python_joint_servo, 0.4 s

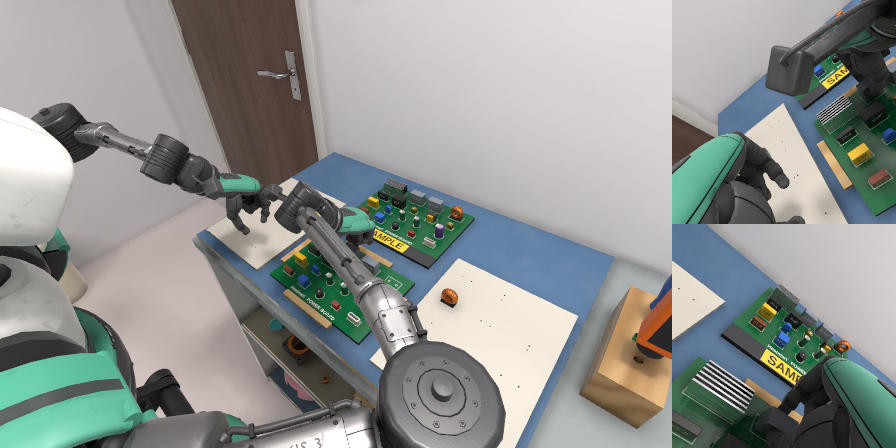R joints 101 40 -87 113 47 -80 76, 567 -63 55, 6 0 -100, 100 0 6, 4, tips 15 34 124, 15 62 125, 7 45 63, -10 43 56, -22 42 51. L joints 119 53 -92 136 65 -86 84, 456 103 116, -1 0 -100, -100 -1 1, 17, tips 15 -25 124, 15 -70 125, 7 -43 74, -10 -40 66, -21 -39 60. Torso joints 136. Base. Camera 216 -425 551, 51 57 -64, 69 -72 -10
right.servo_j([1.757, 0.692, -1.522, 1.978, 0.826, -1.399, 1.334])
right.gripper.move(0.004)
right.move_thumb(0.015, 0.034, 0.124)
right.move_index(0.015, 0.062, 0.125)
right.move_middle(0.007, 0.045, 0.063)
right.move_ring(-0.010, 0.043, 0.056)
right.move_little(-0.022, 0.042, 0.051)
left.servo_j([2.078, 0.931, -1.607, 2.371, 1.140, -1.502, 1.464])
left.gripper.move(0.017)
left.move_thumb(0.015, -0.025, 0.124)
left.move_index(0.015, -0.070, 0.125)
left.move_middle(0.007, -0.043, 0.074)
left.move_ring(-0.010, -0.040, 0.066)
left.move_little(-0.021, -0.039, 0.060)
torso.move(0.136)
base.move(0.000, 0.000, 0.000)

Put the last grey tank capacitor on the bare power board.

right.servo_j([1.755, 0.687, -1.514, 1.961, 0.850, -1.400, 1.328])
right.gripper.move(0.000)
right.move_thumb(0.016, 0.046, 0.121)
right.move_index(0.017, 0.051, 0.122)
right.move_ring(-0.011, 0.043, 0.056)
left.servo_j([2.078, 0.931, -1.607, 2.369, 1.141, -1.502, 1.464])
left.move_middle(0.007, -0.044, 0.074)
left.move_little(-0.021, -0.039, 0.059)
